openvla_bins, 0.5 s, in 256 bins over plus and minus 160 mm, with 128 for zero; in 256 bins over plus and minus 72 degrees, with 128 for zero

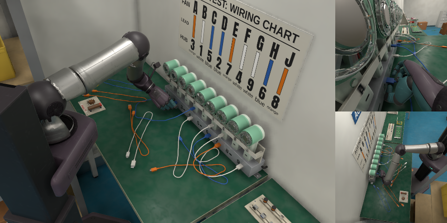R 35 -35 1381, 60 39 70, 45 56 -70, 16, tips 17 25 106, 17 69 108, 6 43 72, -10 40 62, -22 39 56. Base. Camera 901, 1 -75 -66

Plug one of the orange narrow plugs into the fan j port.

75 123 87 127 115 122 31 128 130 127 128 126 128 128 128 128 128 128 130 128 128 130 128 128 128
